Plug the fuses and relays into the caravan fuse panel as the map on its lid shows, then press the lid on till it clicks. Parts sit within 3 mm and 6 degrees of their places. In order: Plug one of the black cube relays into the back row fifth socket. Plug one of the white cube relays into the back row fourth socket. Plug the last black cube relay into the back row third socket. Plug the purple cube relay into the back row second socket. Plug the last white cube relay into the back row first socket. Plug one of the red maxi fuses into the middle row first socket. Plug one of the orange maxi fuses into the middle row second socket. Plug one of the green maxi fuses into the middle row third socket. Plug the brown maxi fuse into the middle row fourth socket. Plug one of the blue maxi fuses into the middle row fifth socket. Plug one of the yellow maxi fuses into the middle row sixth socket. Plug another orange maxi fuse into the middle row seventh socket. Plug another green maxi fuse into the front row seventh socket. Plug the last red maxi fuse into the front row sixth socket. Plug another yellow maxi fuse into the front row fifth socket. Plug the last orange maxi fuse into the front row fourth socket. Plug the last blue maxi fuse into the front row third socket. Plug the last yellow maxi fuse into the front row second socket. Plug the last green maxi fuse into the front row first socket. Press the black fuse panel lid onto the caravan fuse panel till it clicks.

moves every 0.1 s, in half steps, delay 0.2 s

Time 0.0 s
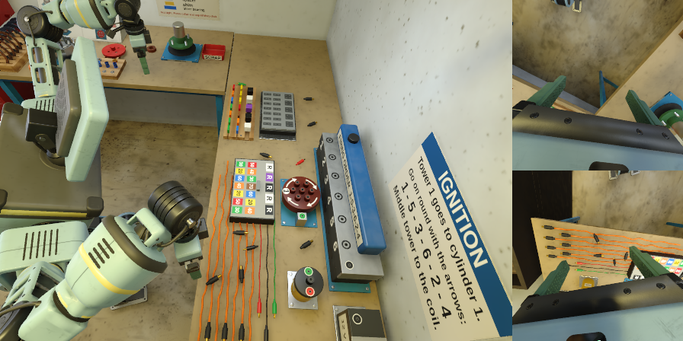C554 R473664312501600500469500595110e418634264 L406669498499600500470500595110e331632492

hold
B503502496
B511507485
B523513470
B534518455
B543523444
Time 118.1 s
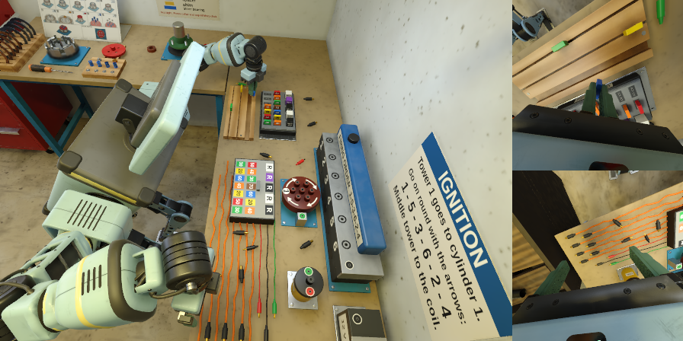C554 R480664289501600499518500598110e409633273 L512707508500600500568500573008e449685538

L509502500500492500500
L508500498500492500500
L508500498500490500500
L508500498500490500500
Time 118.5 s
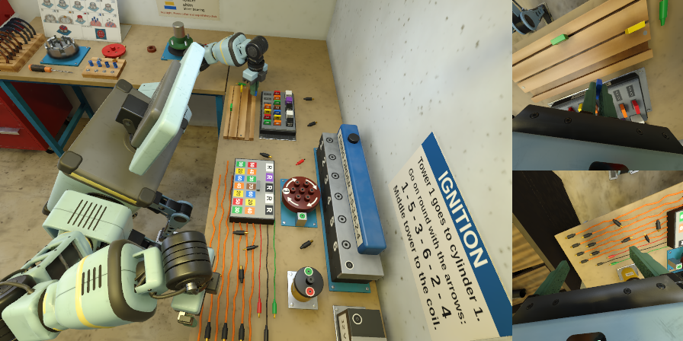C554 R480664289501600499518500598110e409633273 L514707508500600500563500578008e451684537

L506500499500492500500
L519500497500480500500
L551504494500444500500
L576512490500418500500
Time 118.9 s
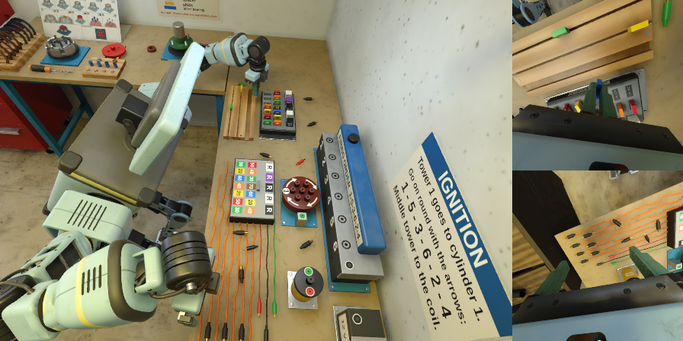C554 R480664289501600499518500598110e409633273 L516707508500600500557500582008e452684537

L566528493500430500500
L540540495502456499500
L518536500502480499500
L504524500
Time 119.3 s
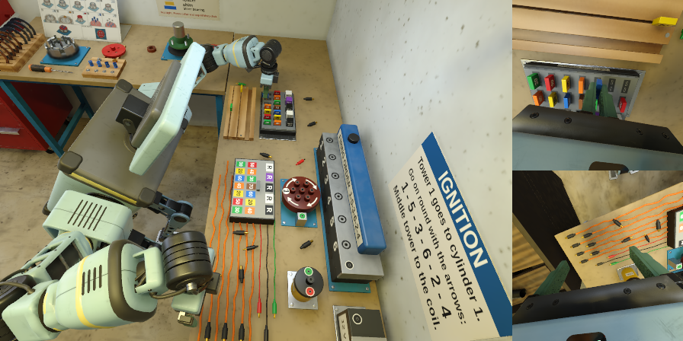C554 R481664289501600499518500598110e409633273 L528710506499600500514500599008e461682532

hold
L498506501500500500500
hold
hold
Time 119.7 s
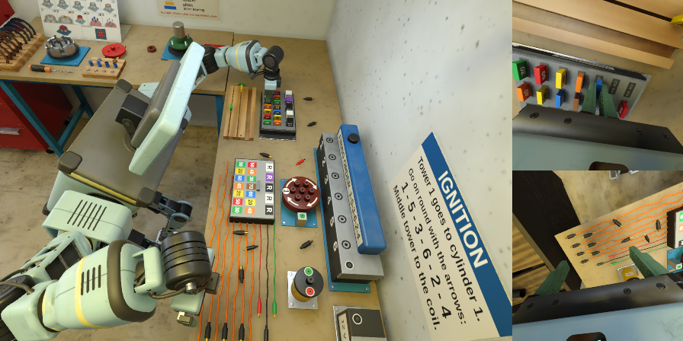C554 R480664289501600499518500598110e409633273 L531715506500600501505499600008e462683532

L500516500
L500528500
L500534500
L500540500
L500534500
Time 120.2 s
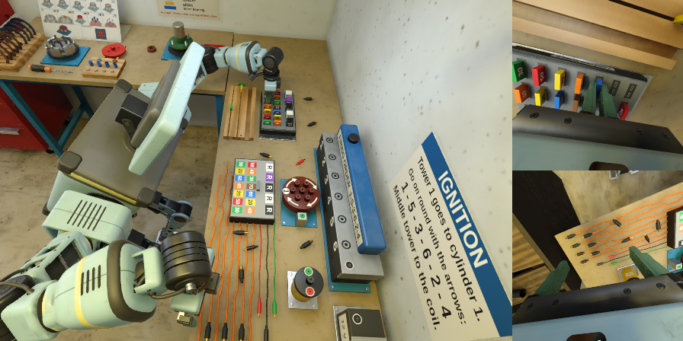C554 R480664289501600500518500598110e409633273 L530716506501600501505499600008e462683532

hold
L501522502
L501510502
L500506500
hold
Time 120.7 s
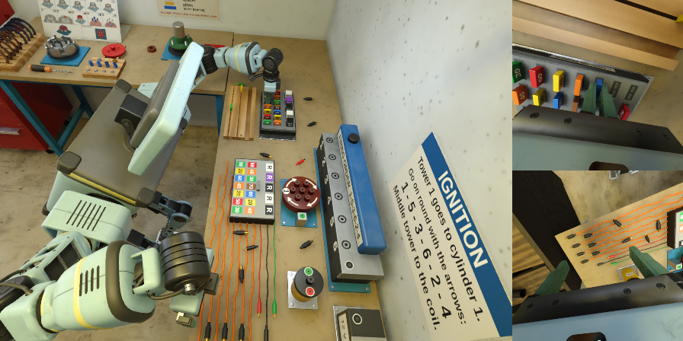C554 R480664289501600500518500598110e409633273 L530717506501600501505499600008e461683532

hold
L500506500498500501510
hold
hold
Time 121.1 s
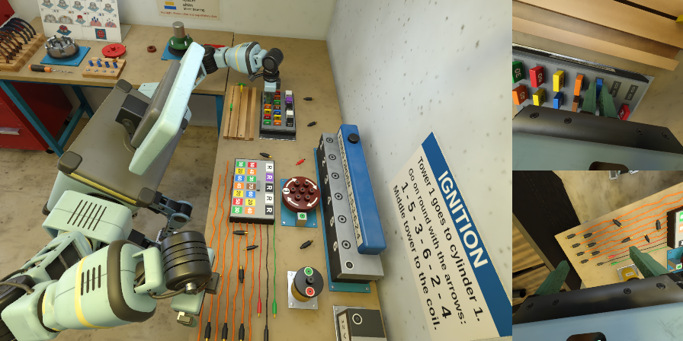C554 R480664289501600499518500598110e409633273 L530717506500600500505500600008e461683532

hold
L500496500
L500482500
L497464504500506500500
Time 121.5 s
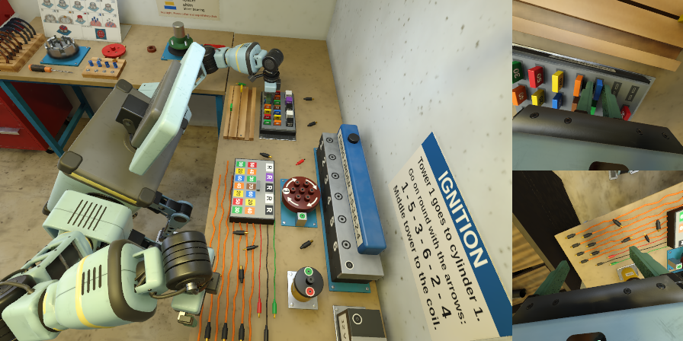C554 R480664289501600499518500598110e409633273 L530718506500600500505500600018e461683533

L475458522500536500500
L452462543500570500503
L439480557502590499500
L434498559502596499500
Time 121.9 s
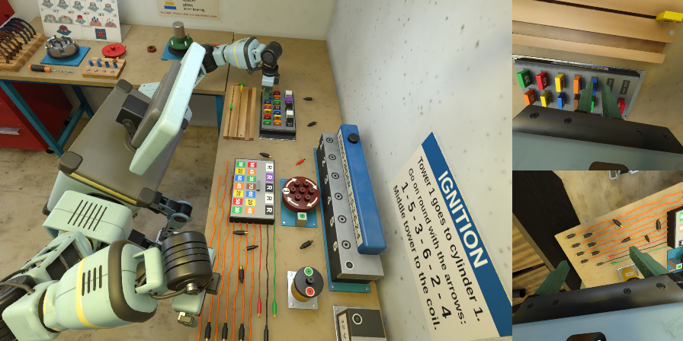C554 R481664289501600500518500598110e409633273 L527711509500600500523500597018e460682533

L432508560500598500500
L434508559501598502500
L435512561501600502500
L438518558500596500503
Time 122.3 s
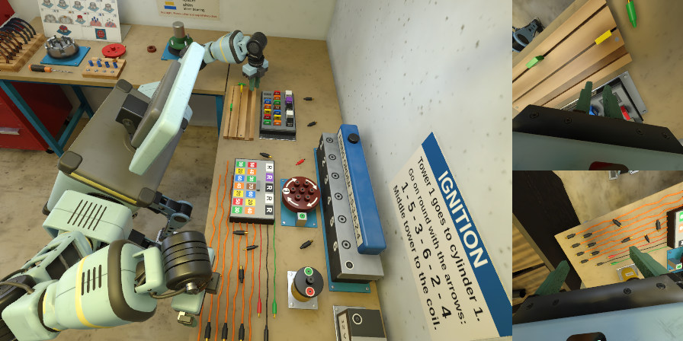C554 R480664289501600500518500598110e409633273 L513710522500600500581500558021e446686539

Re501500502 L451522544500572500500e444518509
L472522524500544500500e462508504
L488516511501522502500e481504503
L497506504e494500501
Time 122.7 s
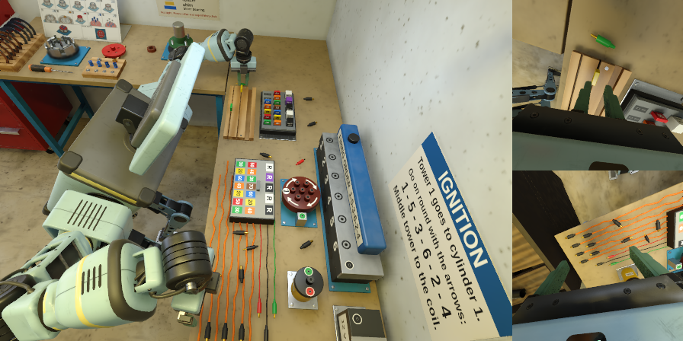C554 R480664290501600499518500598110e409633274 L501714533500600500600500501024e432691541

hold
L500500500
hold
hold
L500510500
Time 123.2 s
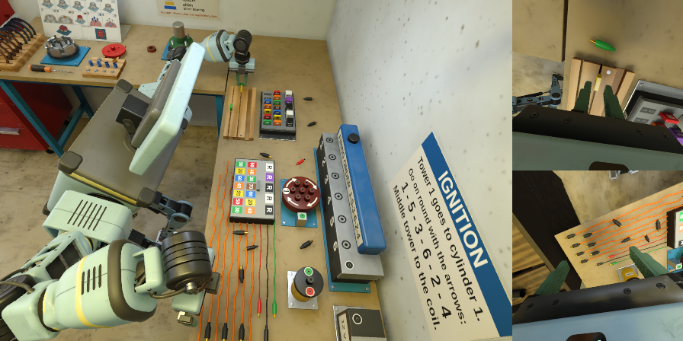C554 R480664289501600499518500598110e409633274 L500715533500600500600500495024e430691542

L498522501
L498528501
L500528500
L500520500
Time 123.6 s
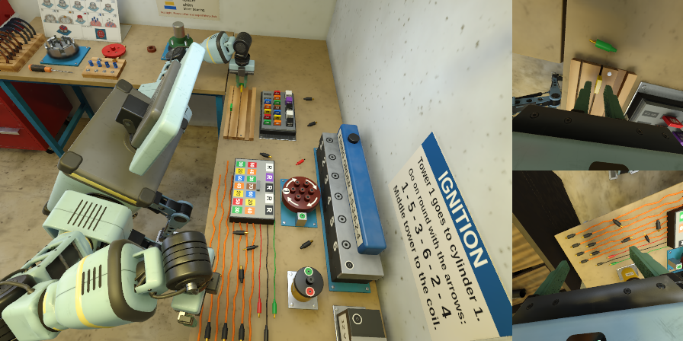C554 R480664289501600499518500598110e409633274 L500719533499600500600501496024e429692542

L500510500499500498476
hold
hold
hold
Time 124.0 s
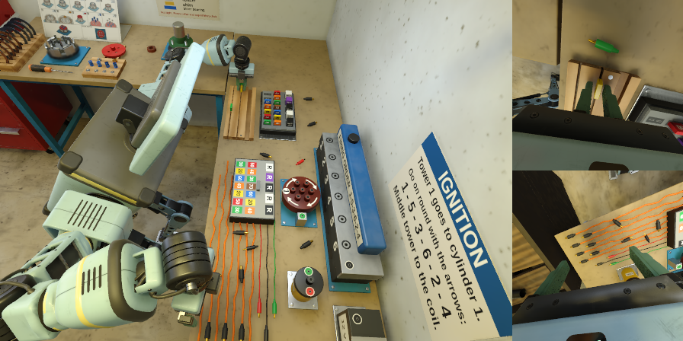C554 R480664289501600499518500598110e409633274 L500722533500600500600500495012e428693542

L500496500
L500482500
L502468499500498500500
L509464495500488500500
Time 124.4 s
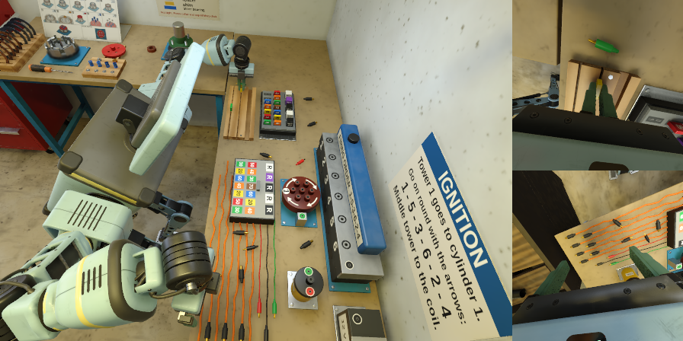C554 R480664289501600499518500598110e409633274 L500721533500600500600500495008e427693542

L515466490501478502500
L520468487501472502500
Re500502500 L520468487500472500500e526480498
L530474480500456500500e533480494
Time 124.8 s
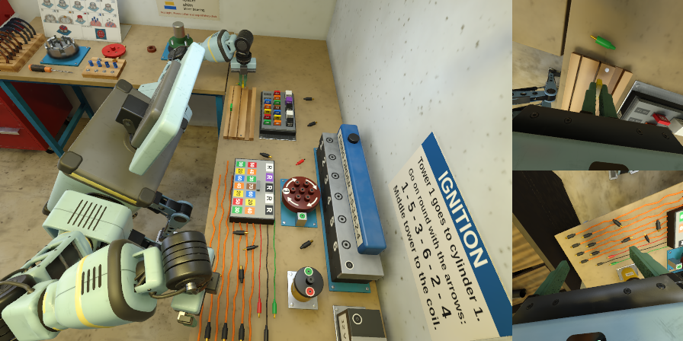C554 R480664289501600499518500598110e409633274 L502714532500600500600500507008e432691542

L550486467500426500500e553484490
L566492459500406500500
L571498458500402500500
L570502457500400500500
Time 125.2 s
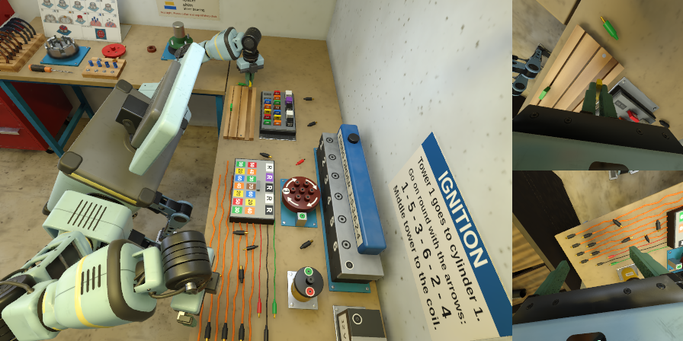C554 R480664289501600499518500598110e409633274 L511709527500600500588500548008e441687540

L568504458500400500500
L559510462500410500500
L546522471502430499500
L529526482501456497500
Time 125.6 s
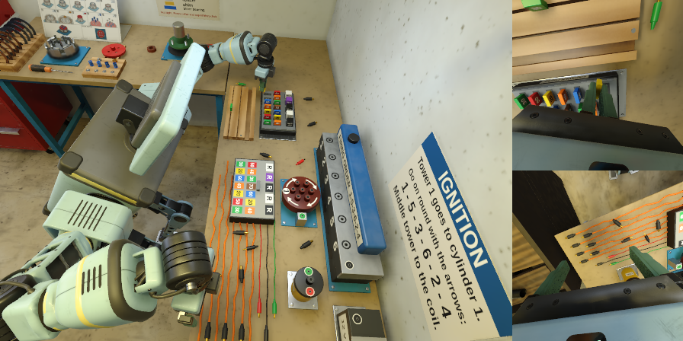C554 R480664289501600499518500598110e409633274 L526710517499600500533500595008e455684535

L512524494499482498500
L502518499
L500508500500498500500
hold
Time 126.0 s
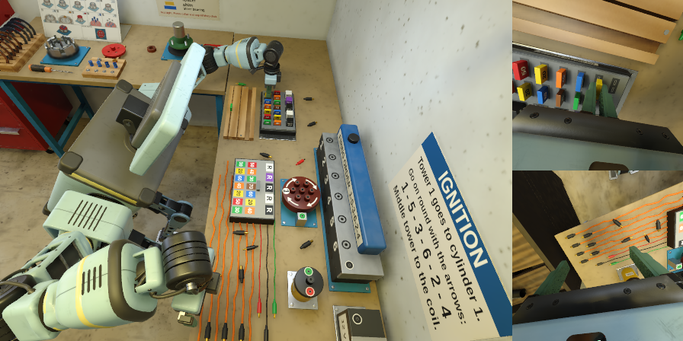C554 R480664289501600499518500598110e409633274 L531715514500600500505500600008e460684533

L500504500
hold
L500510500
L500522500
L500532500
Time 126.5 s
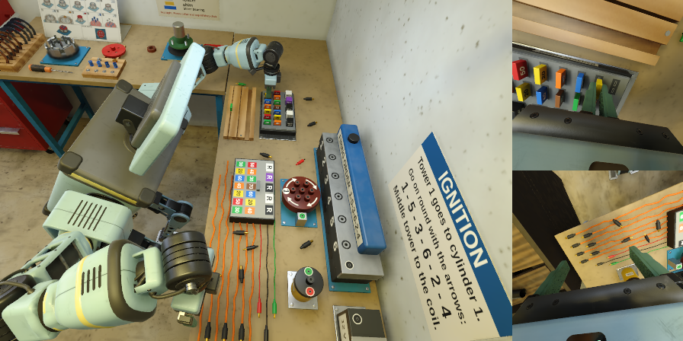C554 R480664289501600499518500598110e409633274 L531715514500600500504500600008e460684533

L500536500
L500536500
hold
L501528502
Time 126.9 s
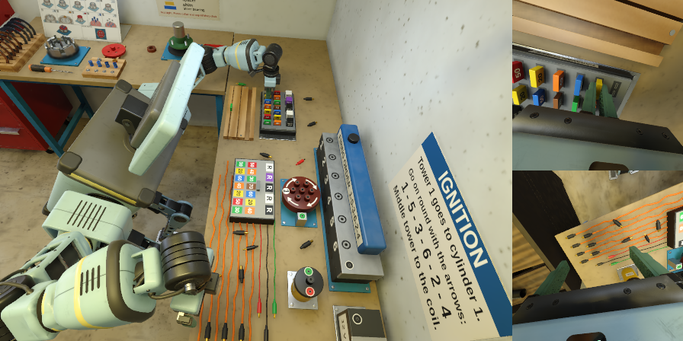C554 R480664289501600500518500598110e409633274 L531717514501600501505499600008e460684533

L501514502
L500506500
hold
hold
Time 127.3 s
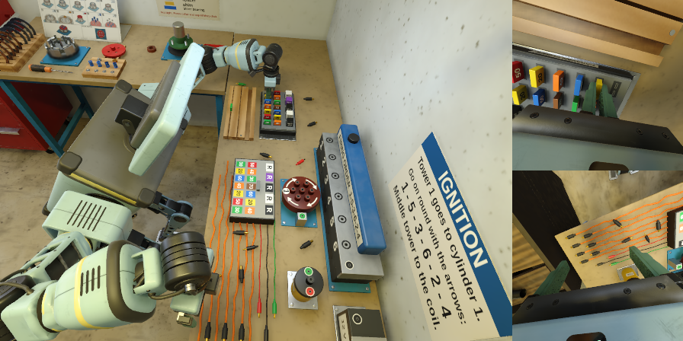C554 R480664289501600500518500598110e409633274 L531717514501600500505500600008e460684533

hold
L500506500499500503510
hold
hold
L500500500
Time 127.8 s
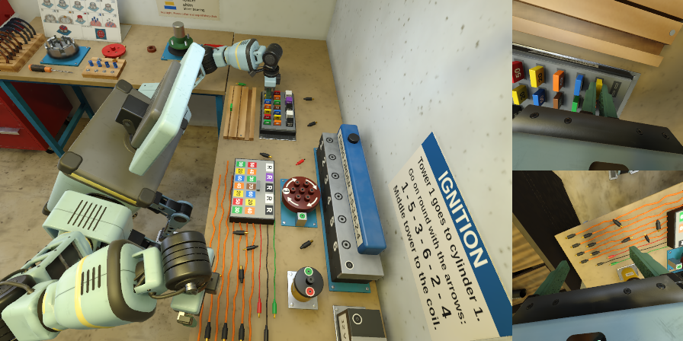C554 R480664289501600499518500598110e409633274 L531717514500600500504500600012e460684533

L500496500
L500480500
L495464498500506500500
L467458488499536498500
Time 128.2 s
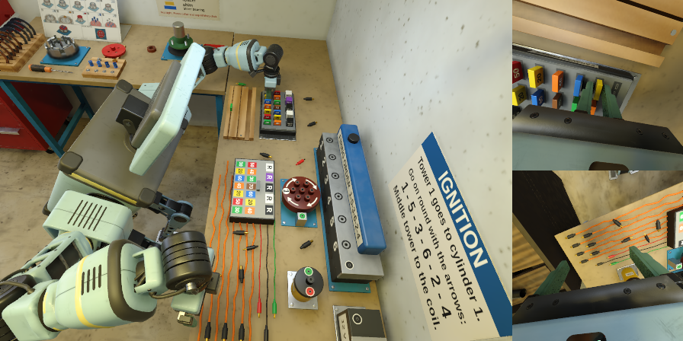C554 R480664289501600499518500598110e409633274 L531718514499600500504500600018e460684533

L434464478499570498503
L411480472500592500500
L404498467501602502500
L401508466500606500500
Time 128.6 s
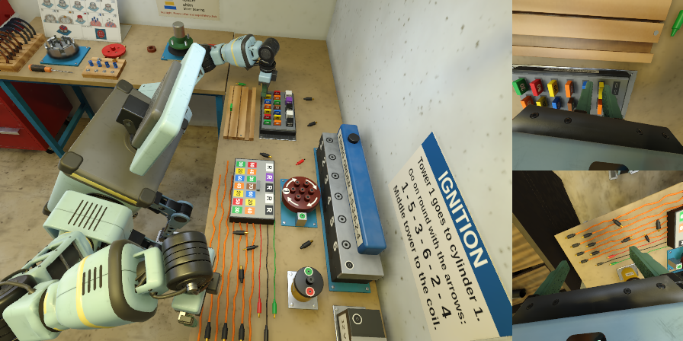C554 R480664289501600499518500598110e409633274 L524710512500600500531500595021e456683535

L401510466500606500500
L402514468501602502500
Re500500500 L410520470499594503503e438516512
L440524480499566503500
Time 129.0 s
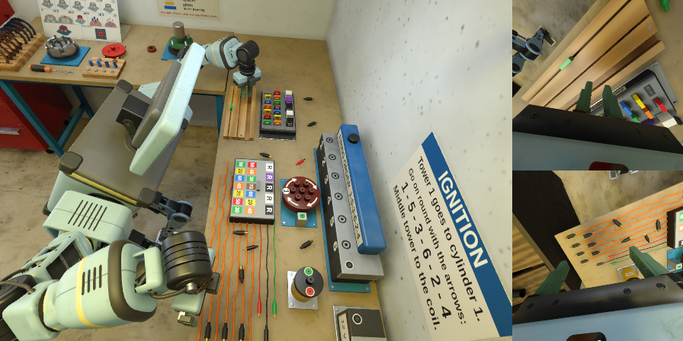C554 R480664289501600499518500598110e409633274 L503710504501600500589499546021e442687540

L467524488498536501500
L486516494498516501500
hold
hold
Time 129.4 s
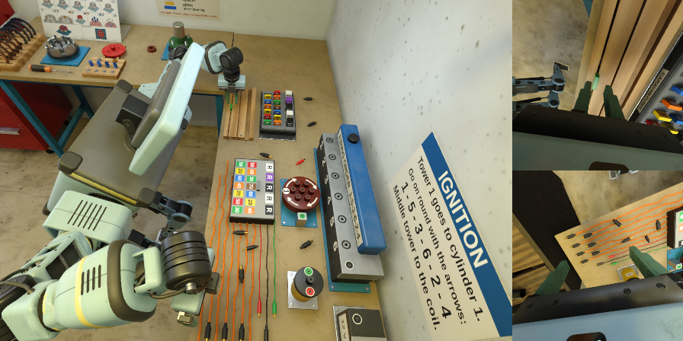C554 R480664289501600499518500598110e409633274 L489715500500600500600500497024e432690542

hold
L501510502
L501520502
L500528500
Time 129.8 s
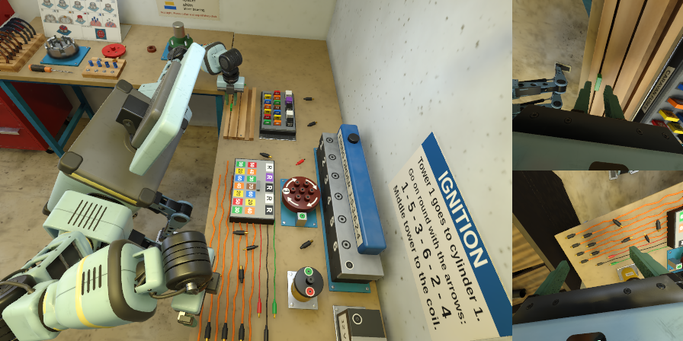C554 R480664289501600499518500598110e409633274 L489716499500600500600500495024e431691542

L500528500
L500518500
L500510500500500500476
L500504500
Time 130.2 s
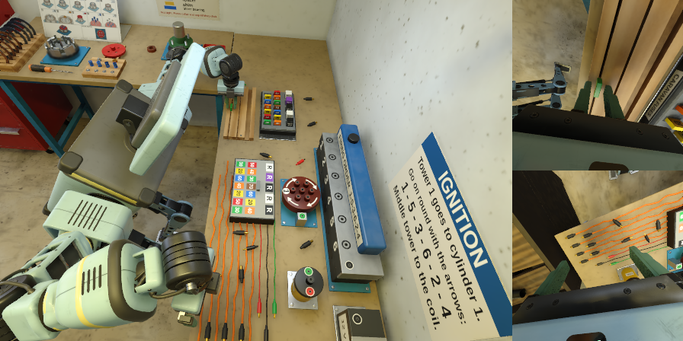C554 R480664289501600499518500598110e409633274 L489722500500600500600500495024e429691542

hold
hold
L500496500
L500482500
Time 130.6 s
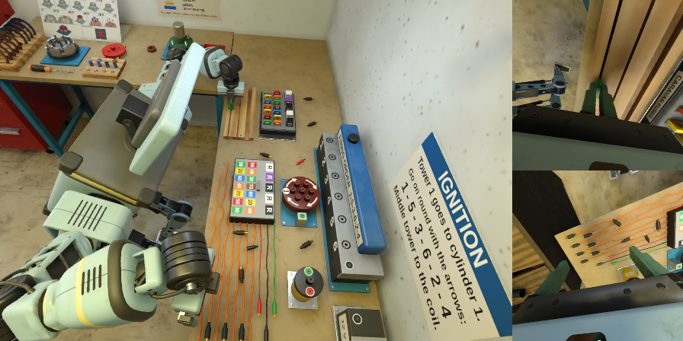C554 R480664289501600499518500598110e409633274 L489722500500600500600500495008e429692542

L505464502500496500500
L527444513500474500500
L552436527500446500500
L575456540500422500500
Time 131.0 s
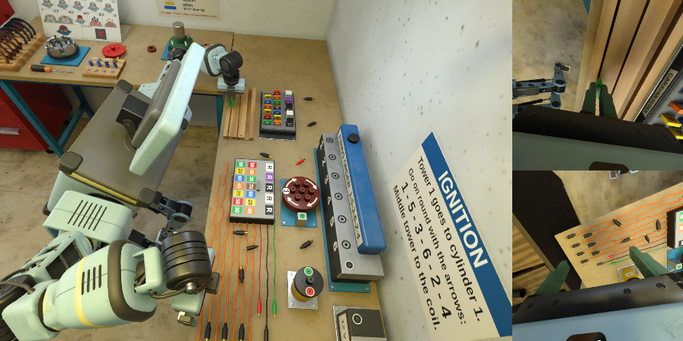C554 R480664289501600499518500598110e409633274 L490717500500600500600500499008e431691542

L590482548502404499500
L597498551503398501500
L597502551502398499500
L597504551502398499500
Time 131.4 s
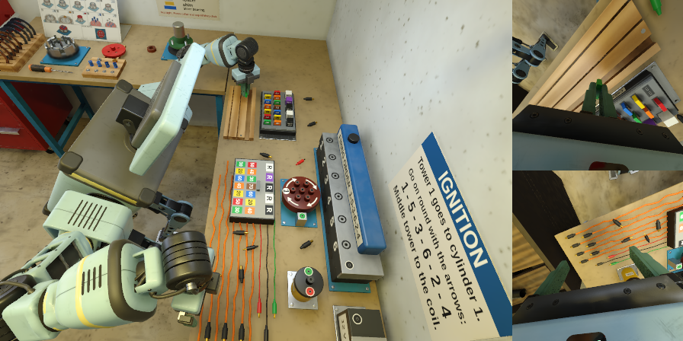C554 R480664289501600499518500598110e409633274 L507709509499600500582501557008e442687540

L594508550502400499500e560488477
L572518539502424499500e547500482
L550530526502448499500e528502485
L525528514501474497500
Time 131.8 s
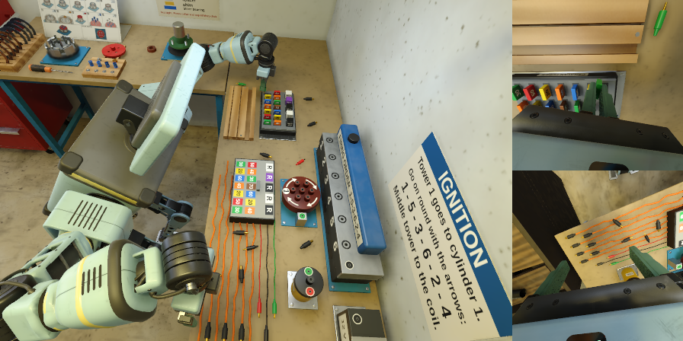C554 R480664289501600499518500598110e409634274 L527710520499600499522501598008e456683535

L508522507501490497500
L499514503
L500506500
hold
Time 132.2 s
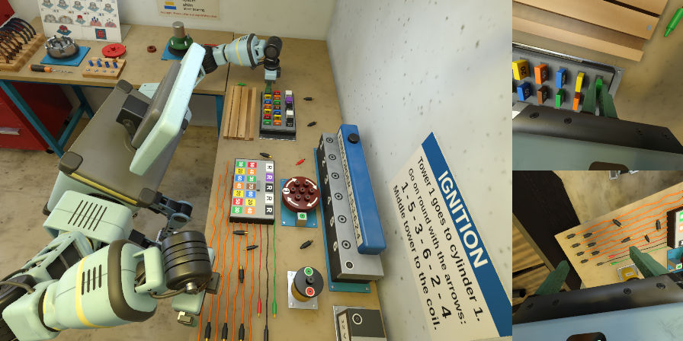C554 R480664289501600499518500598110e409633274 L531715522500600500505500600008e459684534

hold
L500516500
L500528500
L500536500
L500540500
L501536502
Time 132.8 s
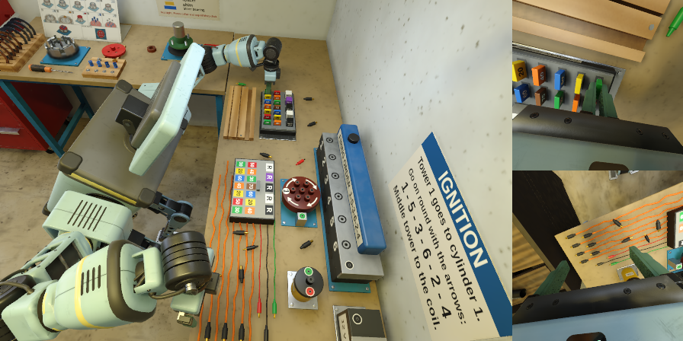C554 R480664289501600500518500598110e409633274 L531716522501600500505500600008e458684534

hold
L501520502
L500508500
L500506500
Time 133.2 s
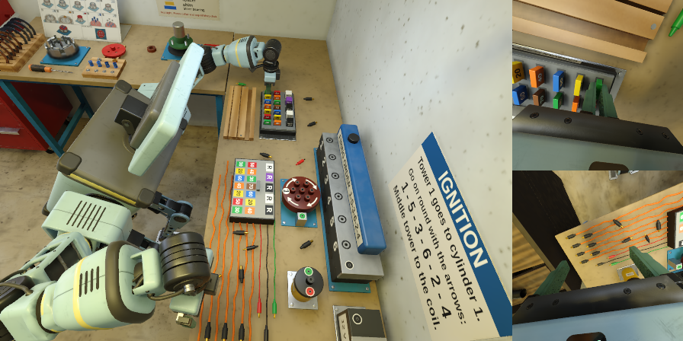C554 R480664289501600500518500598110e409633274 L531717522501600500505500600008e458684534

hold
hold
hold
L500506500499500503510
hold
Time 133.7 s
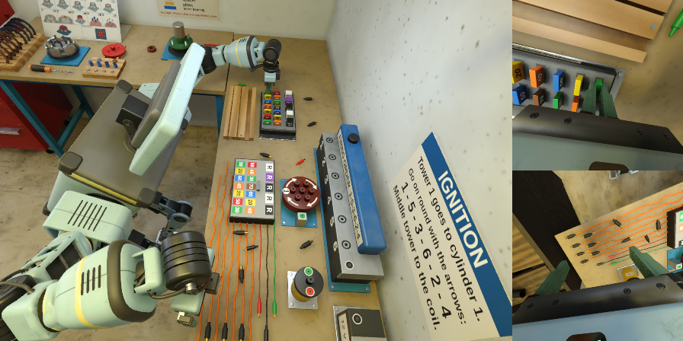C554 R480664289501600499518500598110e409634274 L531717522501600500505500600008e458684534

hold
hold
L500496500
L500484500
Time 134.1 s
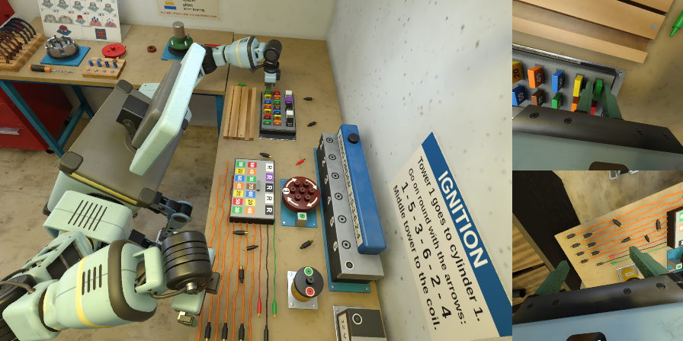C554 R480664289501600499518500598110e409633274 L531718522500600500505500600018e458684534

L500468500
L500440496
L499418489499502498500
L491416471500504496500
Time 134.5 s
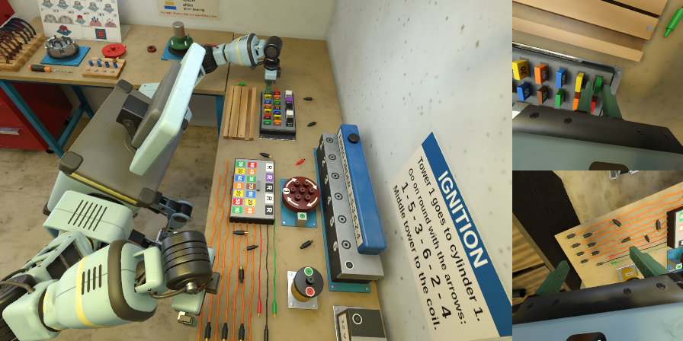C554 R480664289501600499518500598110e409633274 L531713522500600500505500600018e459684534

L486424451500508496500e503462492
L483434432497510495500e499460494
L478444410494512489500e494466497
L472458395496516488500
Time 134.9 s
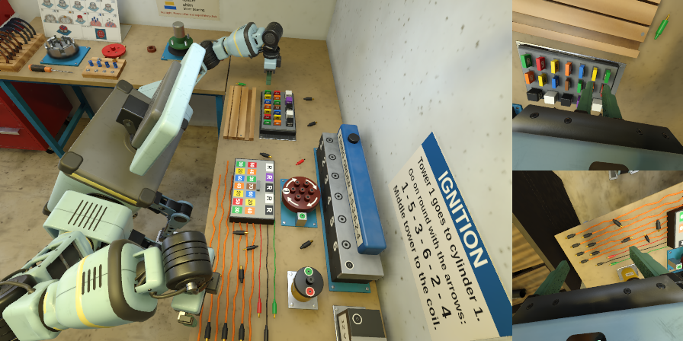C554 R480664289501600499518500598110e409634274 L529695514503600499509501600018e461677532

L470466387496518488500
L470470382494518488500
L469472381494516488500
L469470381494516488500
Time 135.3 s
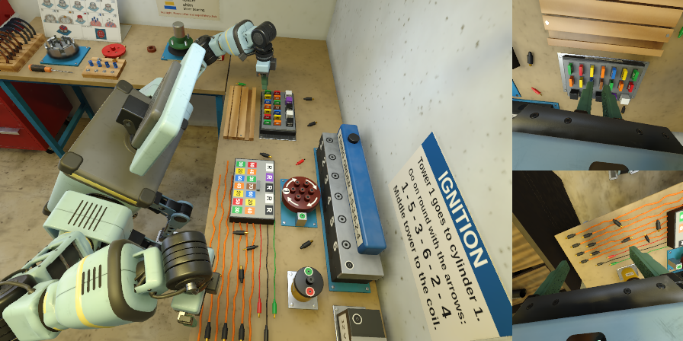C554 R480664289501600499518500598110e409634274 L524686492512599496521502598018e461671530

L470470382494518488500e525472475
L469470381494518488500
L469472381494518488500
L469470381494518488500
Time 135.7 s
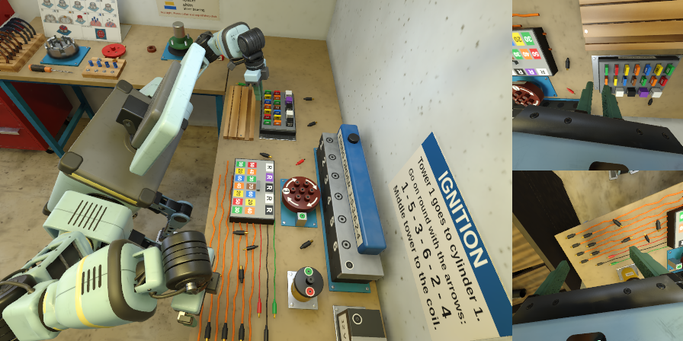C554 R480664289501600499518500598110e409634274 L517680466520597490533503594018e465665526

L470470382494518488500e533456451
L469470381494518488500e536456443
L470472382494516488500e529452440
L470472387494516488500e525452435
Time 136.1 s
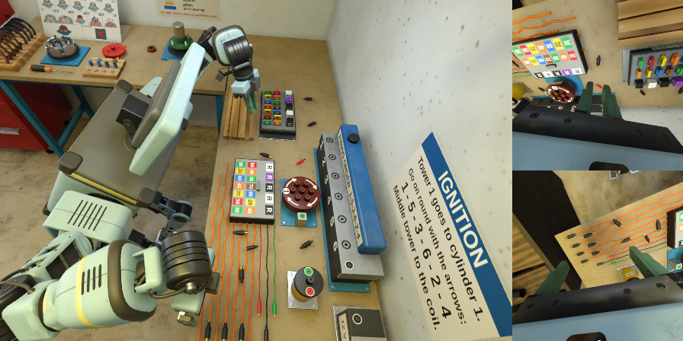C554 R480664289501600499518500598110e409633274 L510673440528595483545502589018e471655517

L472472395496516488500e523456436
L479478416495514491500e516466444
L486486442496510493500e510478463
L491492471
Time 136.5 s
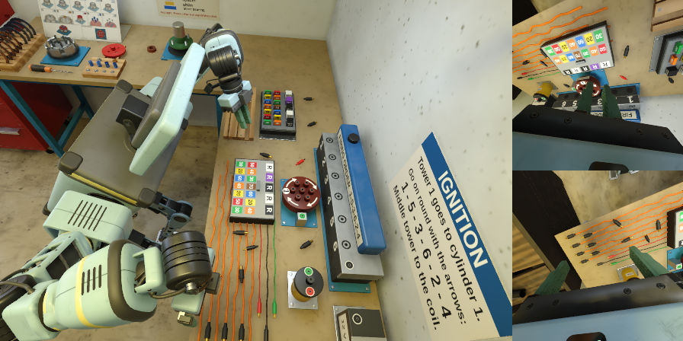C554 R480664289501600499518500598110e409633274 L504667415534591476557500582018e478643500

L496496488
hold
hold
hold
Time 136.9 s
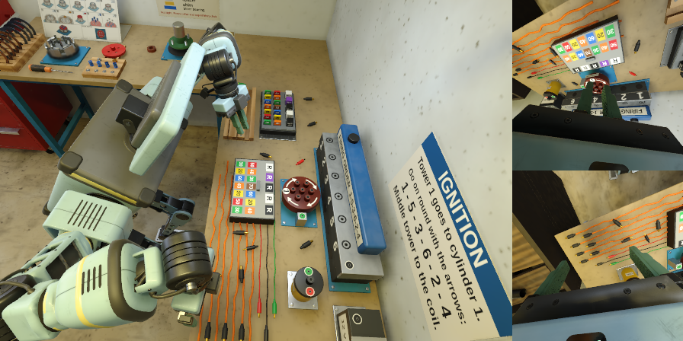C554 R480664289501600499518500598110e409633274 L503666411535590475558500581018e479641497

B501502505
B503506513
B506512523
B508517533
B510521543
B511525550
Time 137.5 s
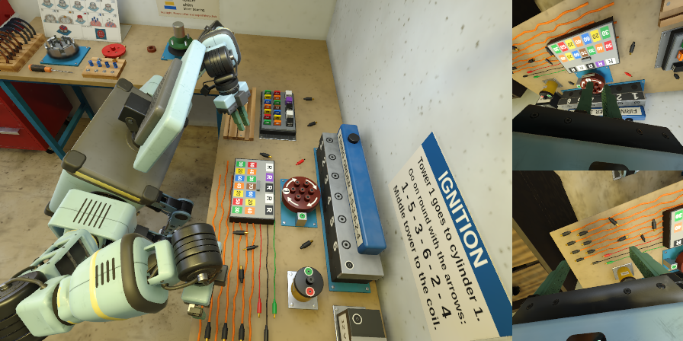C554 R486664294501600500514500599110e415633277 L504666417536590476555500583018e477641503

B513529558
B514532563
B516535569
B516537572
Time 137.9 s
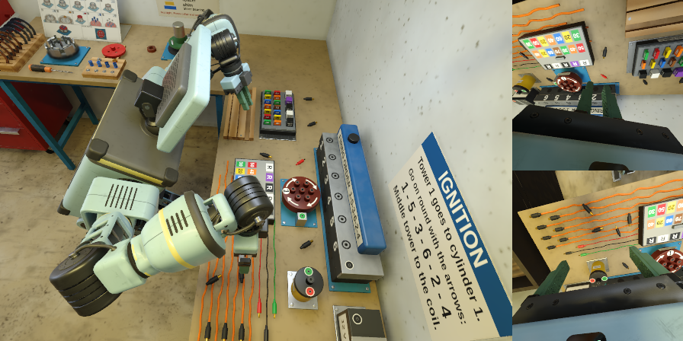C554 R507664320501600500500500600110e440633291 L507666443539590482542500591018e467641524

B516538575
B516538575
B516538575
L500500500 B516537573
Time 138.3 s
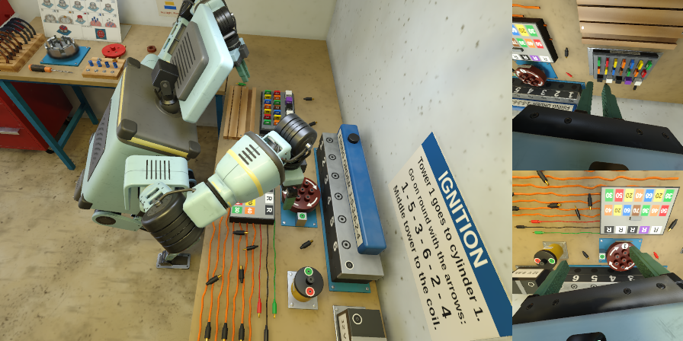C554 R531664362501600500478500598110e471633320 L504666483542590491522500598018e448641553

B515535570
B514533565
B513530559
B512526552
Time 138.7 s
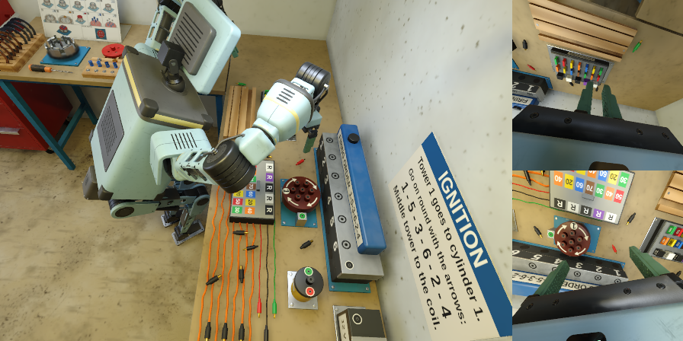C554 R545664410501600500457501590110e497633355 L492666521543590500499500600018e422641577

B510522545
B508517536
B506513526
B504508516
